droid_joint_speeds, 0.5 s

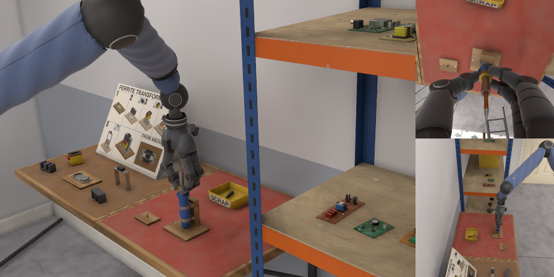R joints 128 40 -135 116 -62 18 -130, 696 -277 146, 0 0 -100, 32 -95 0, 14, tips 0 -20 176, 15 16 176, -15 17 176. Torso joints 582. Base. Camera 90 -1566 800, 45 83 -34, 86 -50 -7

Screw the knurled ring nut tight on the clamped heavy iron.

[-0.09, 0.06, 0.15, -0.01, -0.13, -0.03, 1.82, 1.00, 0.000, -0.002, 0.000, 0.000, 0.000, 0.000, 0.000, 0.000, 0.000, -0.001, 0.000, 0.000, 0.000]
